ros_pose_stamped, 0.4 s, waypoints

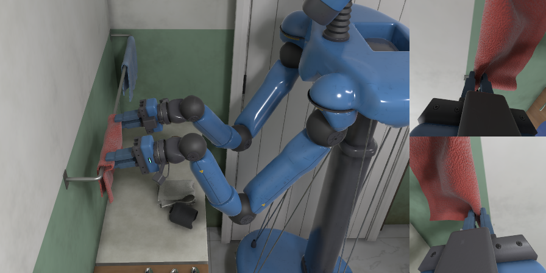R 677 114 1234, 98 -1 -21, 21 0 98, 15. L 678 292 1233, 98 -1 -20, -20 0 -98, 16. Base. Camera 476 1187 2014, -4 -79 -62, -100 4 2
right_pose: {position: {x: 0.6766, y: 0.1143, z: 1.2345}, orientation: {x: 0.551, y: 0.549, z: 0.443, w: 0.446}}
right_gripper: {position: 0.0152}
left_pose: {position: {x: 0.6784, y: 0.2917, z: 1.2335}, orientation: {x: -0.545, y: 0.551, z: -0.447, w: 0.445}}
left_gripper: {position: 0.0157}
base: {forward: 0.0000, left: 0.0000, turn_left: 0.000}

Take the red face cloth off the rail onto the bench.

right_pose: {position: {x: 0.6753, y: 0.1138, z: 1.2352}, orientation: {x: 0.551, y: 0.549, z: 0.443, w: 0.446}}
right_gripper: {position: 0.0093}
left_pose: {position: {x: 0.6769, y: 0.2910, z: 1.2342}, orientation: {x: -0.545, y: 0.551, z: -0.447, w: 0.445}}
left_gripper: {position: 0.0113}
base: {forward: 0.0003, left: 0.0000, turn_left: 0.000}
